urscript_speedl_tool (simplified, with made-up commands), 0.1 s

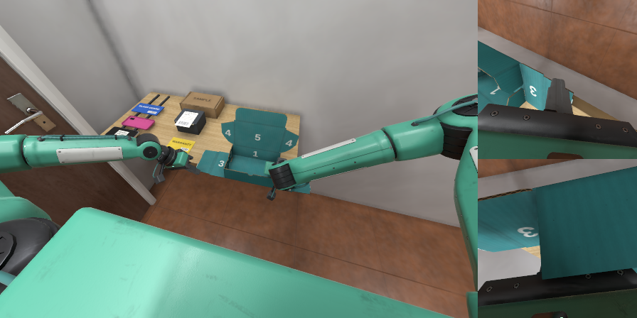R 167 564 412, 16 72 67, -97 0 24, 2. L -174 558 385, 56 82 10, -81 52 28, 0. Base. Head 15 51. Camera 587, 0 78 63, 100 0 0

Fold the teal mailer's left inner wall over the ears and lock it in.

right: speedl(in_tool([0.000, 0.000, 0.000, 0.00, 0.00, 0.00]), a=5)
right: rq_move(255)
left: speedl(in_tool([0.011, 0.062, 0.022, 0.04, -0.01, 0.00]), a=5)
left: rq_move(255)
set_base([0.000, 0.000, 0.00])
set_head([0.00, 0.00])
